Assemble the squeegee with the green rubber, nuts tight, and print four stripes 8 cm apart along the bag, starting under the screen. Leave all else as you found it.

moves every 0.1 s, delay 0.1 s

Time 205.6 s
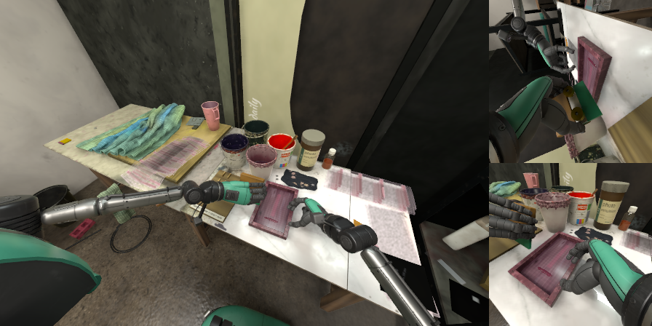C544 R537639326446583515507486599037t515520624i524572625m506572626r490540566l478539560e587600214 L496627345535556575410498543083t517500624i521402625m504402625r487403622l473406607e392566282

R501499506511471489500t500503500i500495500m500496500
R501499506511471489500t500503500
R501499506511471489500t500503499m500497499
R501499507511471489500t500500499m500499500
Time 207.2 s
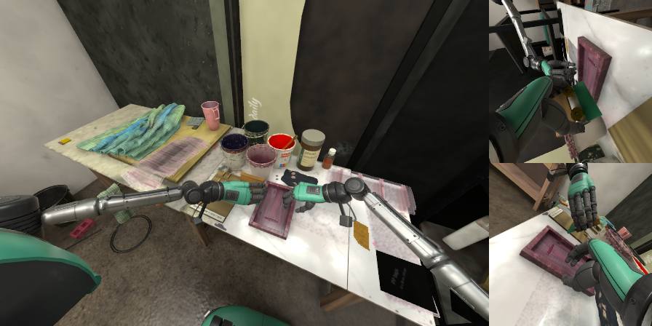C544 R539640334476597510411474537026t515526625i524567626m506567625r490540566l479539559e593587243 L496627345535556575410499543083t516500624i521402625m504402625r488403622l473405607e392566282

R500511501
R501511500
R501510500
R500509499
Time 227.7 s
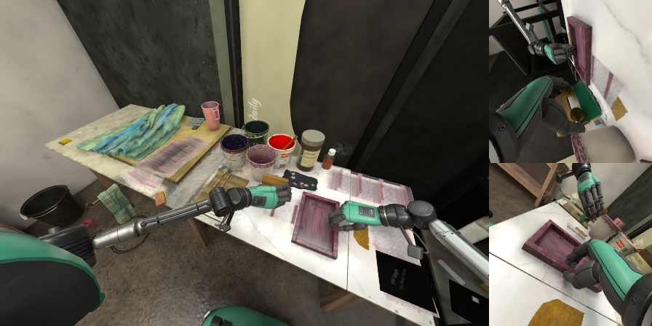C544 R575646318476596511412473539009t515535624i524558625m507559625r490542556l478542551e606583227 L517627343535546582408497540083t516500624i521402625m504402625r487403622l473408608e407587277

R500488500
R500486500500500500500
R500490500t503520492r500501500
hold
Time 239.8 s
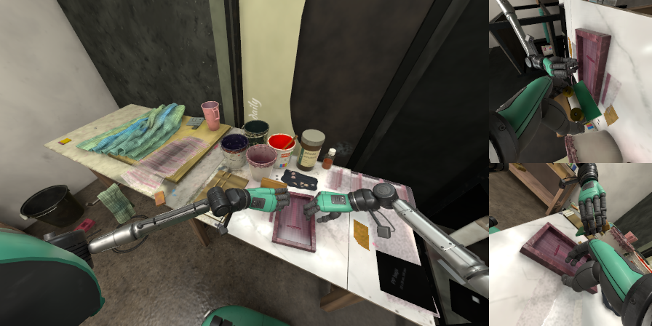C544 R556643325475597506407474524026t515527624i524567625m506568625r490541566l478540560e600584239 L516629339532556576408499540083t516500624i521402625m504402625r488402622l473407608e406588275

R500509500
hold
R499502499
hold
Lt501455493l499500500
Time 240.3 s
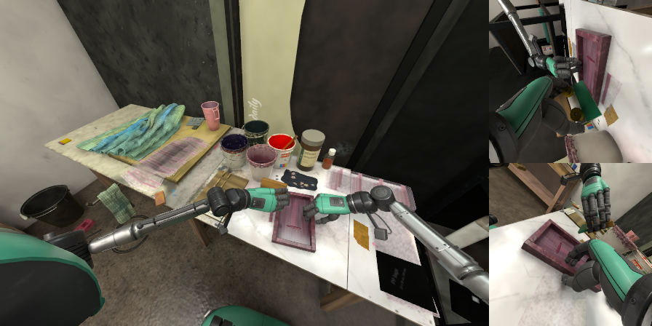C544 R557645325475597507407474524025t515527624i524567625m506568625r490541566l478540560e599585239 L516629339532556576408499540083t516500624i521402625m504402625r488402622l473408608e406588275

Rt500502500i500497500m500498500
R500500499501500499500t500504500i500495500m500495500
R500499499i500495500 Ll499498499
R500499500499500500500t500504500i500495500m500495500
R500498501498500501500t500503500i500495500m500495500
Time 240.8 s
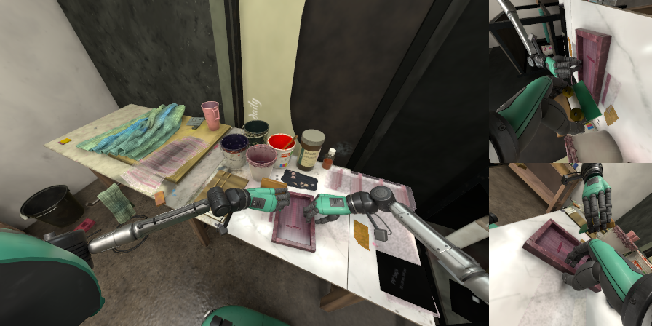C544 R557645325476597507406475524016t515531624i524562625m506563625r490541566l478540560e599585239 L516629339532556576408499540083t516500624i521402625m504402625r488403622l473408608e406588275

Rt500503500i500495500m500495500
R500499500501500500500t500503500i500496500m500495500
R500500499t500504499i500498499m500499499
R500500499t501513496i499494497m500496497r500500497l501500498
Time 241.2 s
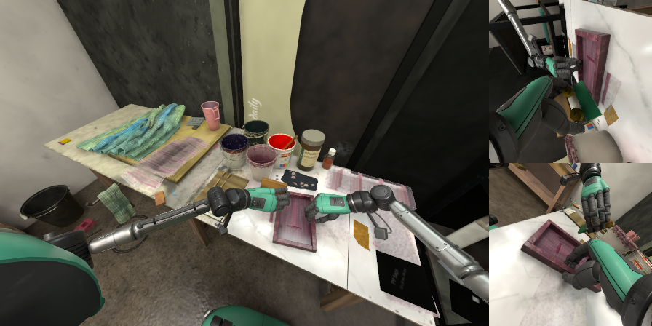C544 R557645325475597507406474524012t515532625i524558626m506559626r490541566l478540560e599585239 L516629339532556576408499540083t516500624i521402625m504402625r488403622l473409608e406588275

Rt502521492i498491496m500492495
Rt502521492i498489496m499491496l501500497
Ri498489496m499490496r500500497
Rl501500498
R500496500r500500497l501500498
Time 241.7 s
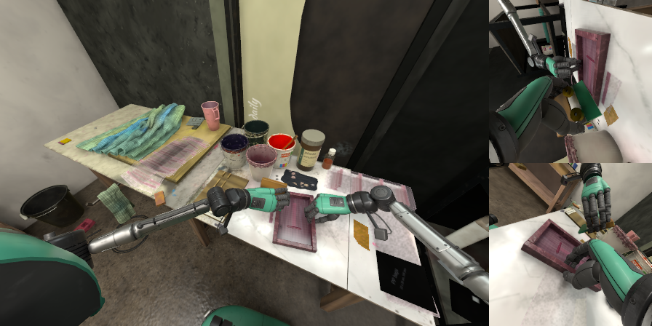C544 R557645325475597507406474524009t515535624i524558625m506559625r490540562l479540557e599585239 L516629339532556576408499540083t516500624i521402625m504402625r488403622l473409608e406588275

R500492500r500500497l500500498
R500488500e506494499
R500486499r500501497l500500498
R500490499
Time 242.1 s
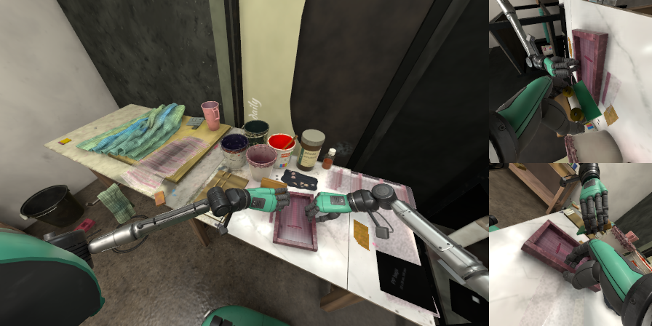C544 R557642325476597507406475524009t515535624i524558625m506559625r490540560l479540554e601583238 L516629339532556576408499540083t516500624i521402625m504402625r488403622l473409608e406587275

R500495500r500501498l501501498
hold
R500499500
R501499499m500490495r500501499l500501499
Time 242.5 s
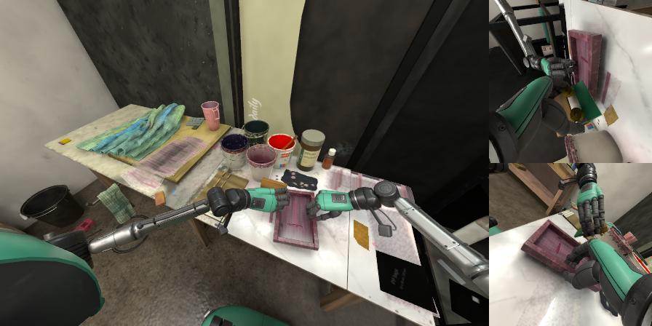C544 R557640325476597507406475524009t515535624i524558625m506559625r490541557l479541552e601583238 L516629339532556576408499540083t516500624i521402625m504402625r488403622l473408608e406588275

R507499497500502501500
R514499495500504501500
R522500492500507500500r500501499
R527500490500508500500
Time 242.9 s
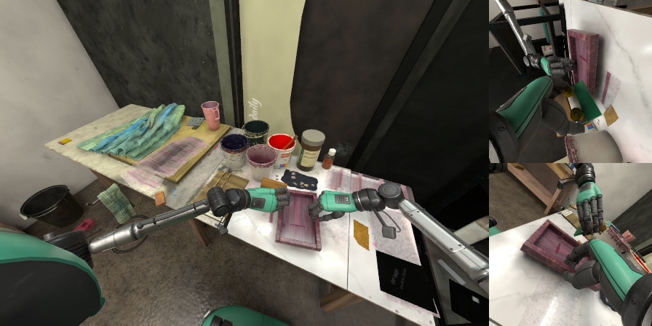C544 R560640323475597508408474528009t515535624i524558625m507559625r490542557l478541551e604582235 L516629339532556576408499540083t516500624i521402625m504402625r488403622l473408608e406588275

R530499489500509500500 Lt502455493r500507501l500497499
R529500489500508501500
R522505492500506500500
R513510495500503500500 Ll500501501
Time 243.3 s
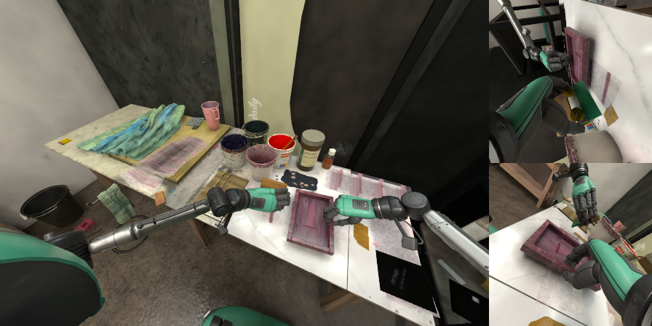C544 R573641319476597510412474539009t515535624i524558625m507559625r490543556l478541551e608581227 L516629339532556576408499540083t516500624i521402625m504402625r488403622l473406607e406588275

R505512498500502500500
R501510499
R500506499
hold
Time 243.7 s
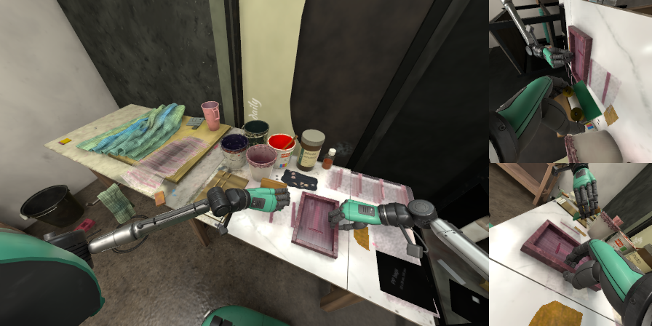C544 R575645318477597511413474541009t515535624i524558625m507559625r490543556l478541551e607582226 L516629339532556576408499540083t517500624i521402625m504402625r488403622l473407608e406588275

Rt504520493i497489496
R499500500
R499499500
R500496500
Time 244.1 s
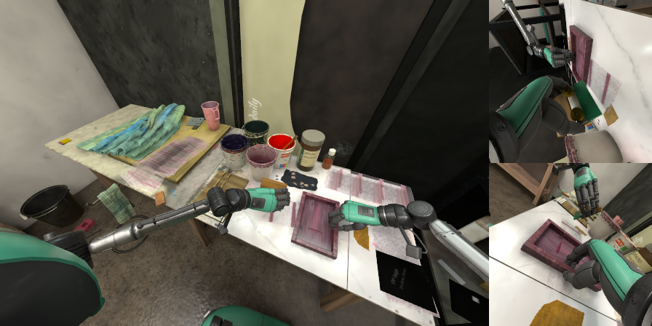C544 R575645318477597511413474541009t516535624i523558625m507559625r490543556l478541551e607582227 L516629339532556576408499540083t517500624i521402625m504402625r488403622l473407608e406588275

R500493500
R500488500
R500486500e506492499
R500490500 Lt500455493l500499500
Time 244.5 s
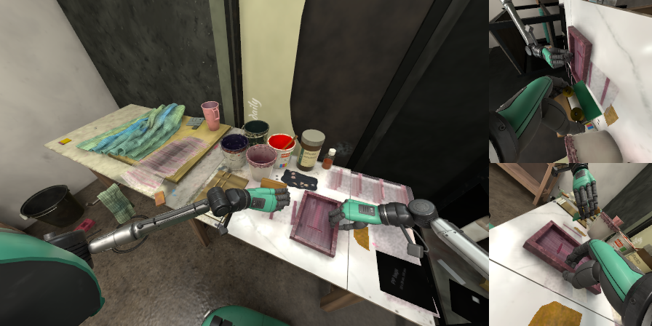C544 R575642318477597511412474541009t516535624i523559625m507558625r490543556l478541551e608580226 L516629339532556576408499540083t517500624i521402625m504402625r488403622l473407608e406587275

hold
hold
R500499500t501520492 Ll499502501
hold
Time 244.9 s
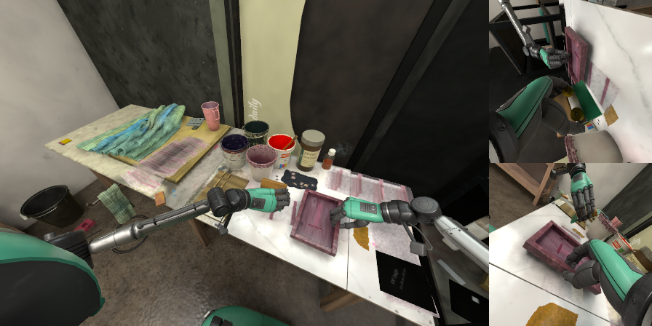C544 R575641319477597511412475541009t516535624i523559625m507558625r490543556l478541551e609580226 L516629339532556576408499540083t517500624i521402625m504402625r488403622l473406608e406588275

hold
R500498499
hold
R500498500
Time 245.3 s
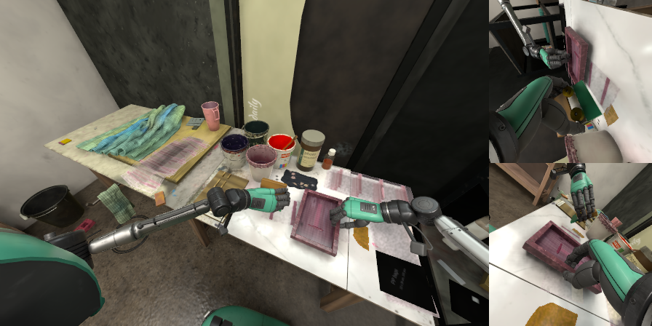C544 R575641318477597511412475541009t516535624i523559625m507559625r490543556l478541551e609580226 L516629339532556576408499540083t517500624i521402625m504402625r487403622l472408608e406588275

Lt499455493l501500500
R500499500
hold
R500499500500498500500
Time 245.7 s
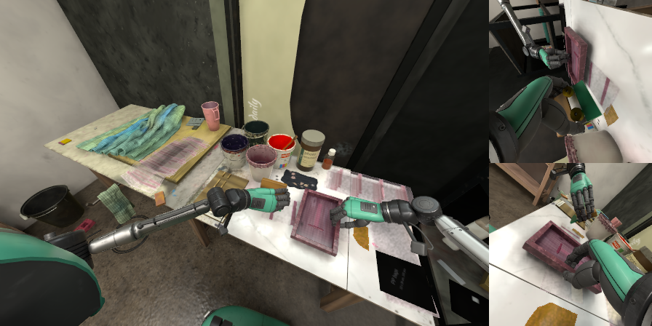C544 R575640319477597511413475541009t516535624i523559625m507559625r490543556l478541551e609580226 L516629339532556576408499540083t516500624i521402625m504402625r487403622l473407608e406588275

R500499501500496500500
R500499502500493501500
R500500502500490501500
R501502503500490500500
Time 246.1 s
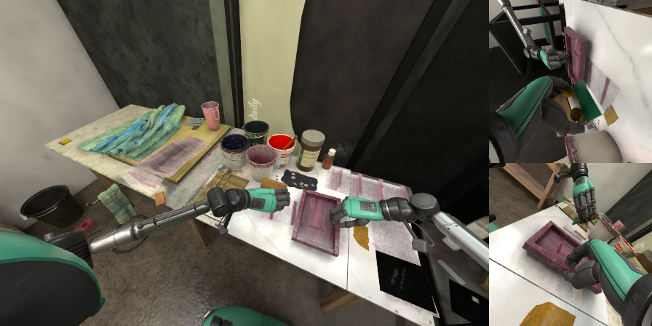C544 R575640319475597508409474533009t516535624i523559625m507559625r490543556l478541551e607580230 L516629339532556576408499540083t516500624i521402625m504402625r487403622l473407608e406588275

R500507502500493500500
R500510501500496500500
R500511500
R500508500
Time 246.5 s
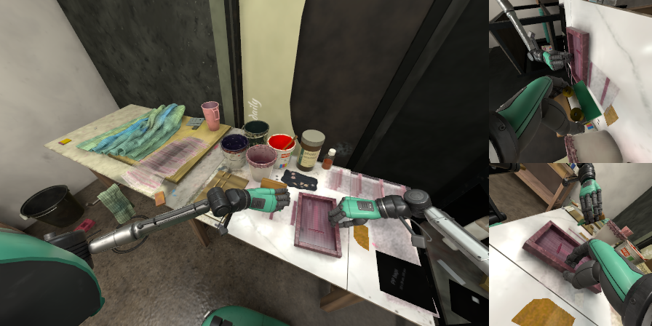C544 R575644320475597506407474526009t516535624i523559625m507559625r490543556l478541551e605581234 L516629339532556576408499540083t516500624i521402625m504402625r487403622l473407608e406588275

hold
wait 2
R500500500t501510497i499494498m499495498
R500500500499500500500t500499500i500499500m500499500
Ri500501500m500501500
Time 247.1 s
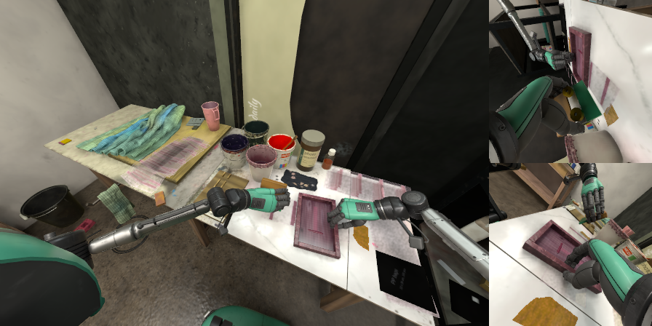C544 R575646320475597506407474526009t516535624i523559625m506559625r490543556l478541551e604582235 L516629339532556576408499540083t516500624i521402625m504402625r487403622l473407608e406588275

R500499499501500500500t500499500i500502500m500502500
R500491499t500499500i500503500m500503500
R500483499500502500500t500498500i500503500m500503500
R501481498496509503500t500491500i500509500m500508500r500500503l500499502
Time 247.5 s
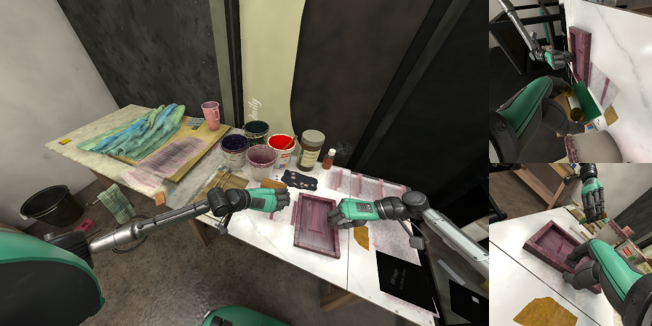C544 R575643320475597507407474526014t515532624i523562626m506561625r490543556l478541551e605581233 L516629339532556576408499540083t516500624i521402625m504402625r487403622l473407608e406588275

R500486495492518507500t500486500i500513500m500513500r500499504l500498505
R500493494489525509500t500482500i500517500m500517500
R500499493488528510500t500481500i500517499m500518500r500498506e510498473 L501499499
R500501493487530511500t500481500i500518499m500518500r500500504l500500502e510496473 L506500496
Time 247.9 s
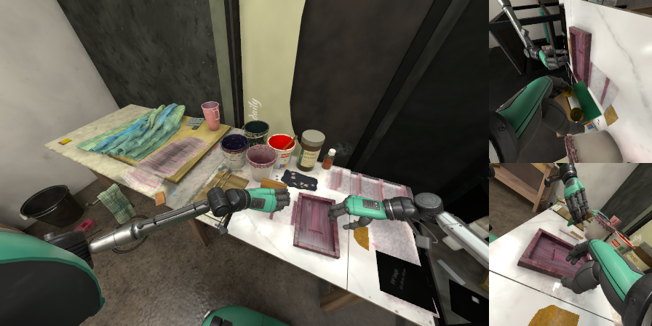C544 R575638318469595504418471549039t515520624i523574626m507574625r490542560l478540555e608580227 L516629339532556576408499540083t516500624i521402625m504402625r487403622l473407608e406588275

R500502493487530511500t500485500i500514500m500515500 L513501491501499500500
R500501493488530511500r500500502l501500502 L522502485502498499500
R500502492487530511500r500499502 L529503480503497499500
R500502492487530511500r500499502l500500502 L535503476503496499500
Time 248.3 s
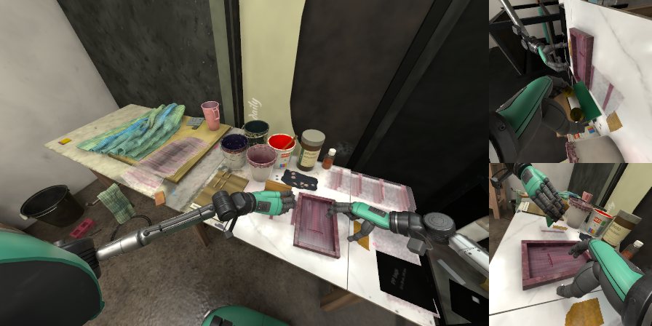C544 R575639315454589503457474586079t515500624i523594626m507594625r490541564l479539558e613577213 L523630335532554578408498539083t516500624i521402625m504402625r487403622l473407608e414596269

R500502493487530511500 L538503475503495499500
R500501493488529510500l500500501e512479488 L537504476503496499500
R499501493488527509500e514474495 L534504478503497499500
R499501494490524508500e512477499 L530504480502497499500
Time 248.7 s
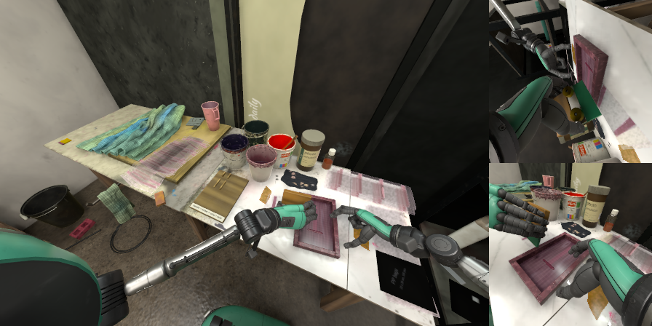C544 R574639313445583508495487599080t515499624i523594626m507594625r490540566l478539559e616572208 L536632326528551581406498534083t516500624i521402625m504402625r487403622l473407608e426605259

R499501494491521508500e505489495 L526503482502497499500
R499500495492519508500e498503489 L523502484502498500500
R500500496493517506500e494509487 L519501487502499500500
R500501496494514505500e494510489 L515502489501499499500
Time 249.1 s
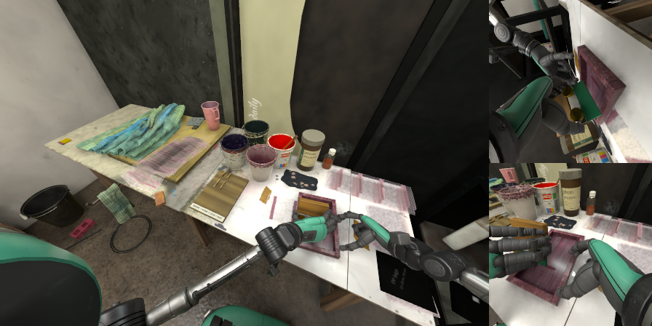C544 R573640310439578517529502596080t515499624i523594626m507594625r490540566l479539559e618568204 L549634318525548584405497530083t516500624i521402625m504402625r487403622l473407608e441609247

R501500498496508503500 L509500494
hold
Lt501455493r500506500l499501500
hold
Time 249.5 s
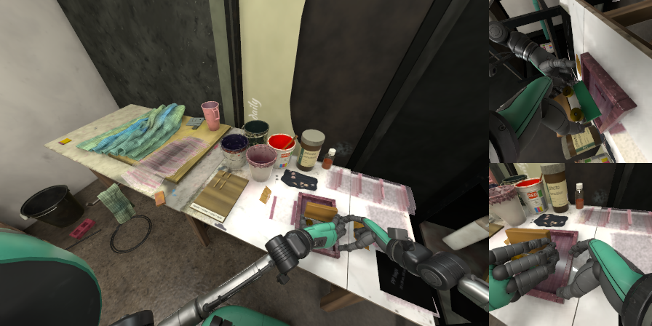C544 R574640309438576519538508592080t515499624i523594626m507594625r490540566l479539559e617569203 L552634316525547585404498529083t516500624i521402625m504402625r487403622l473407608e444609245

R500500500 L500500499
R500504500501501499500 L499505498500501500500r500507501l500499500
R501508500501502499500 L499511497500502500500
R500510500 L499513498
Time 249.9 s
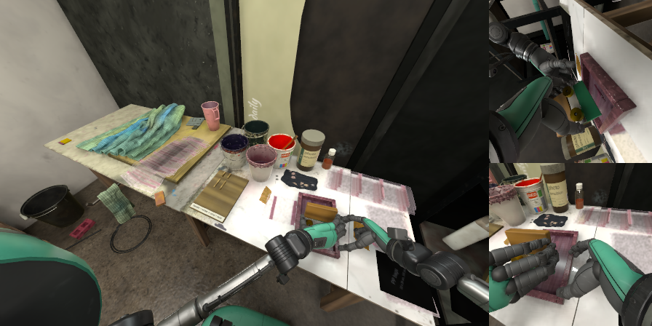C544 R574641309439577520539507592080t515499624i523594626m507594625r490540566l479539559e616571202 L552636315526547584405498530083t516500624i521402625m504402625r487402622l472407608e443609246

R500509500 L500511498500501500500
R500509500 L500510499l500502501
R500511499499500500500 L500508500
R500511498t498501500i498501500 L500505501
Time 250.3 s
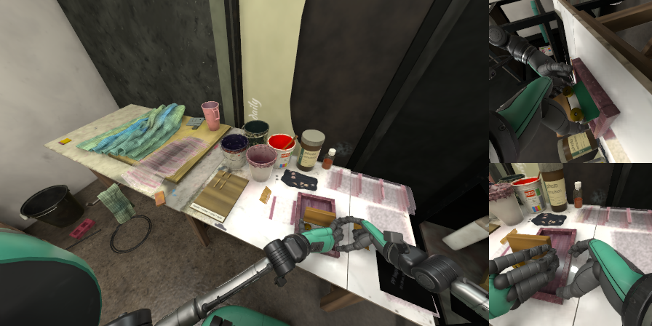C544 R574643310439576522540505592080t517498624i526594626m507594625r490540566l479539559e616572203 L552641315527547584405498531083t516500624i521402625m504402625r487402622l473407608e443609246

L500502501
Rt495501500 Ll500499500
Rt494501500i496501499
Rt493502500i495501499
L502502505
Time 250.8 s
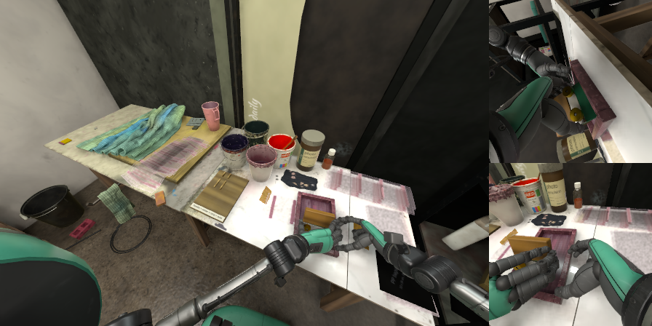C544 R574644311439576522540505592081t519498624i526594625m507594625r490540566l479539559e616572203 L552641315527547584405498531083t515500624i521402625m504402625r487402622l473408608e443609246

Rt492502500i494501500 L503502509
Rt492502500 L505501514
Rt491502500 L506501518
Rt490501500 L507500520
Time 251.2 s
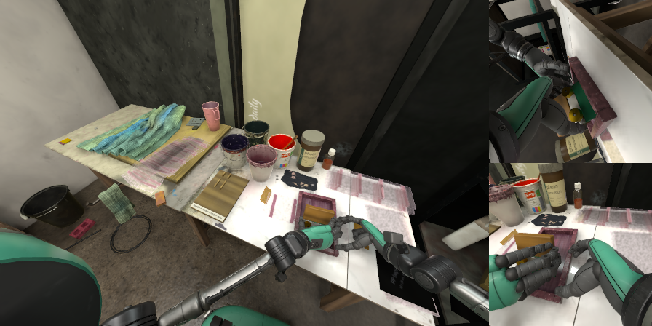C544 R574643311439576523540505592080t518500625i524596625m507594625r490540566l479539559e616572203 L553642319527547584405498531083t515500624i521402625m504402625r487402622l473408608e444609249

Ri495499501 L507501520
Rt489500499 L507501520t503455493m500509499r501506501
Rt489500499 L507501520501501500500
Rt491499499i497499500 L507500520
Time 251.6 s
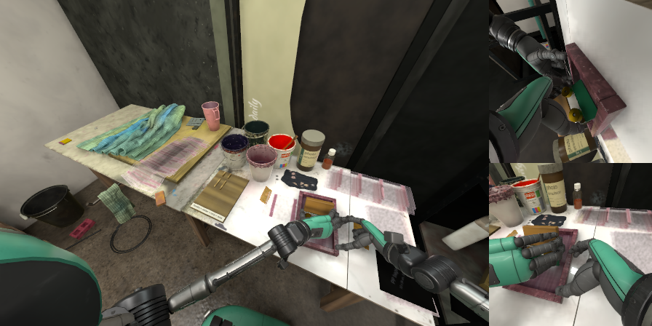C544 R575643311439576523540505591079t517501625i523596626m507594625r490540566l479539559e616572203 L556642327527547584405498531083t515500624i521402625m504402625r487402622l473408608e448608258

Rt496503500i499497500m500497500r500500499 L507501520
Rt497508501i500495501m500495500r500500497l500500497 L507501519
Rt497509501i500494501l501500497 L507501519
Rt496506500i499494501m500499500r500500497 L507500519500500500500
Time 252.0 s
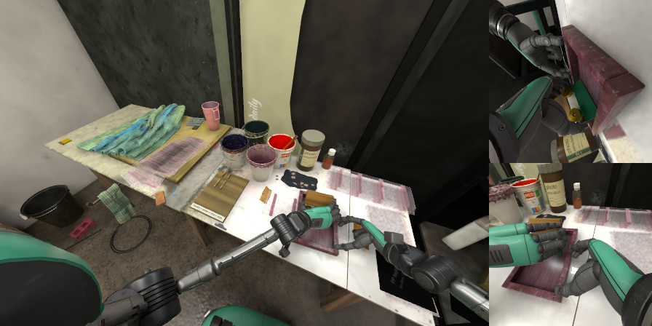C544 R575643311439576523540505591077t520502625i526597625m507591625r490541564l478539558e616572203 L558642334527547584405497531083t515500624i521402625m504402625r488402622l473408608e450606263

Rt495503500i498494501m500501500r500500497l501501498 L506500519t503456494m500508500r500505500
Rt494501499i497495500m500502500l500500498 L506501519
Rt494500500m500502500r499501498l500501498 L507501519
Rm500502500r499501500l499500500 L507501518
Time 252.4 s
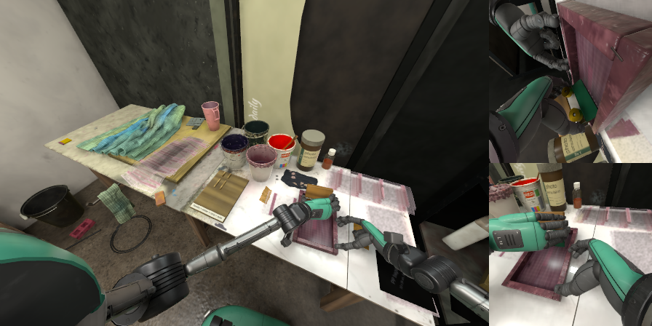C544 R575644311439576523540505591077t521502625i526598625m507592625r490541561l479540555e616572203 L561642343526547584405497531083t516500624i521402625m504402625r487402622l473408608e454603272

Rt494499500i497495501l500500501 L506501516
Rr500500502l500499502 L503501510
Ri497496501 L501500505
Rm500501500r500499502l501500502
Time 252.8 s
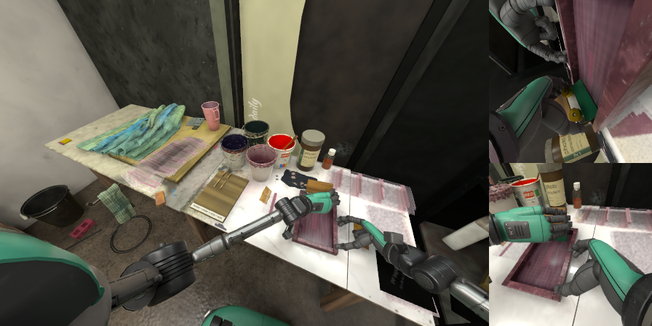C544 R575644311439576523540505591078t521502625i526598625m507593625r490541562l478539556e615572203 L562642347526547584405497531083t516500624i521402625m504402625r487403622l473408608e456601275

Rt494498500
Rr500500502
Rl500500501 L501502502
L501502503
Rt494499499 L502502505
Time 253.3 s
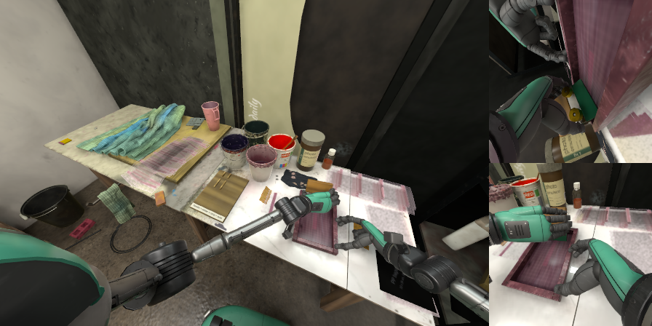C544 R575644311439576523540505591078t522502625i526597625m507594625r490541564l479540558e616572203 L562642347526547584405497531083t516500624i521402625m504402625r487403622l473408608e456601275

Rt494500500i497495501m500499500r500500499l500500499 L503501508
L503501508
Rt494500500 L502501507
Ri497495501
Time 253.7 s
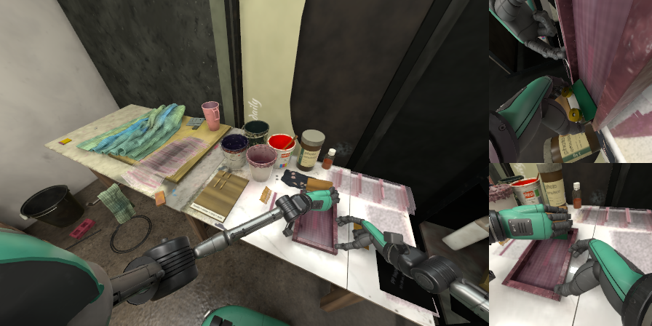C544 R575644311439576523540505591078t522502625i526598625m507593625r490541564l478540557e615572203 L563642349526547584405497531083t516500624i521402625m504402625r487403622l473408608e457599278

Rt493499499 L501501503
Rm500501500 Lt501456494r501506500
Ri497495501
L501500501
